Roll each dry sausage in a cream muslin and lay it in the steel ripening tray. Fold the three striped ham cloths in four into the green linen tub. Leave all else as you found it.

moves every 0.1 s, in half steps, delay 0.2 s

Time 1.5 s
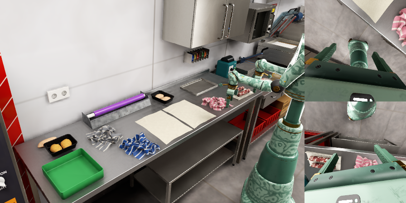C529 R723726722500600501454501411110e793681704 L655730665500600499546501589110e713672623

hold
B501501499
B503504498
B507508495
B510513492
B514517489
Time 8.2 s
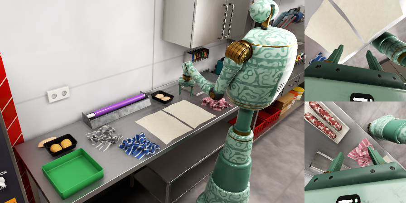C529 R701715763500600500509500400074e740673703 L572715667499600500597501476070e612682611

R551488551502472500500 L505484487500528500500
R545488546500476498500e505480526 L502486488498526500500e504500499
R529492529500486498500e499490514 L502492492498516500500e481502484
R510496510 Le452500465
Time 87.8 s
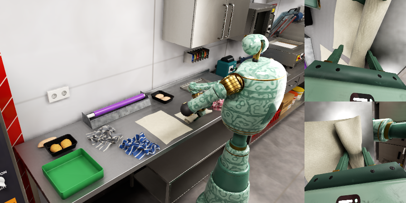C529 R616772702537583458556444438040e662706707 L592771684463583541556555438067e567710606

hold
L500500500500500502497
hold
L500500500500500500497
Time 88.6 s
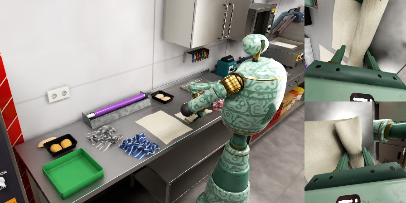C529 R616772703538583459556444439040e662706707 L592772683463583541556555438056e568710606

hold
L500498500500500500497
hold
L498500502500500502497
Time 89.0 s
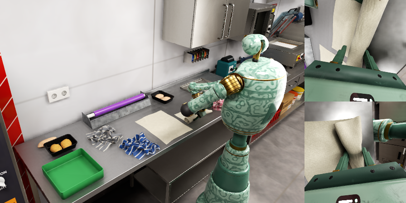C529 R616772703538583459556444438040e662706707 L592772683463583541556556439050e568710605

hold
L500498500502500500497
L500498500
L500498500500500500497
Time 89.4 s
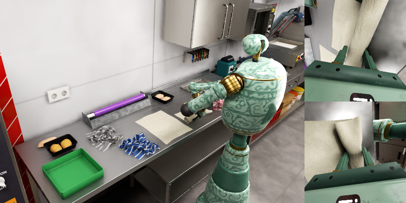C529 R616772703538583459556444438040e662705707 L592772683462583541556555438045e568710606

hold
L500498502500498500497
hold
hold
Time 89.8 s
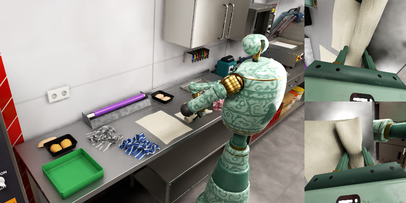C529 R616772703538583459556444438040e662705707 L592772683463583541556555438044e568710606

hold
R503498495498500500517 L500498500502500500500
R506494493498500500529 L500498500504502501500
R506492493 L500500500504500501497
R506496493498500500504 L502500500502500500497
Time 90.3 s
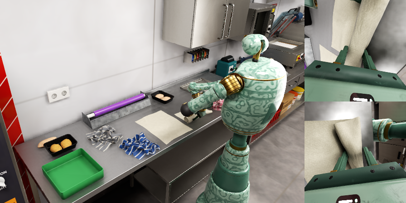C529 R616771702538583458555444438063e662706707 L592772683463583541556556438043e568710606

R503494496
R502494500500500502503 L500500500498500500497
R500494502505500505500 L500500500491498492500
R497492504512500511506 L500500500483498484500
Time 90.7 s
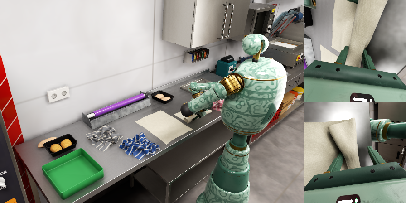C529 R617770701538582458555443439077e664707707 L592772683463583542555557439041e568710605

R494486507517500516500 L502500500480500479500
R492480509523500519500 L502500498478500479500e487478522
R494482507524500521500 L502500498478500479500
R498488502524500523500 L502500498478500479500
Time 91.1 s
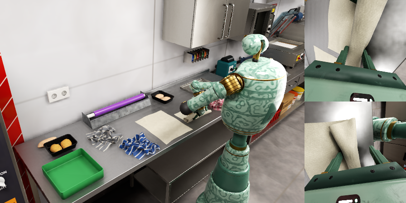C529 R616769702532588464559452435083e669710710 L592772684470589534560545434041e566708607

R500494500524500521500 L502500498478500479500
R500498498524500521503 L500500498477500481500
R500500500524500521500 L500500500477500481500
R500500500524500521500 L500500500477500481500
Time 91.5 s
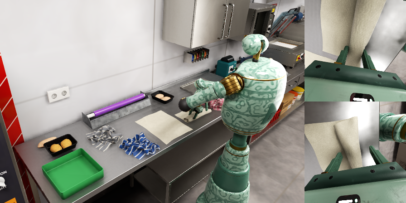C529 R615766703517597481565475428083e678714713 L592772683484597519565525428041e564704612

R500500500524500521500 L502498500478500479500
R500500500524500523500 L502498498478500479500
R500500500524500521500 L500498500478500479500
R502500500524500521500 L502498500479500481500
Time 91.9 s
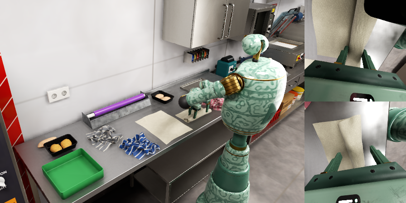C529 R615766703499600501567501426086e685718713 L592772683500600500567500426041e565702617

R500498500524500521500 L500498500479500481500
R500500498524500521497 L500496500479500481500
R500502500524500521500 L500496500477500481500
R500508502524500523497 L500498500478500479500
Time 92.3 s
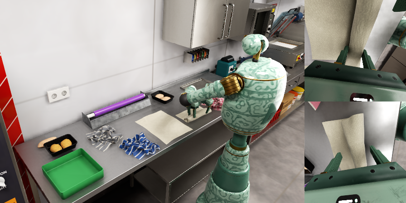C529 R615766703484597518565524428085e692721712 L592772683514598485566479428041e567700622

R497514505526500524500 L502498500478500479500
R492518507524500521497 L502498500479500481500
R492518509519500516500 L502498500479500481500
R494514507512500511497 L500496498481500482500
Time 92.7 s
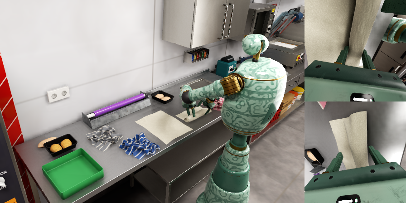C529 R614768704469588535559547435077e698723712 L592772683528591469561458433041e571699630

R498510502 L500496498488500489500
R503506496502500502497 L500498500495500497500
R506504493
R506504493500500500497
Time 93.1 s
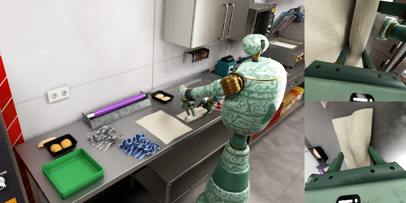C529 R613771705463583541556555438071e699723711 L592771683537584459556445438041e577699638

hold
R502500498500500500497
hold
R502500500500500500497
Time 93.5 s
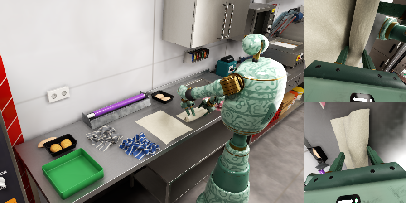C529 R614772704463583541556556438065e700724711 L592772683537583459556445438041e578699638

R500500500
R500500500500500500497
hold
R500498500500500500497
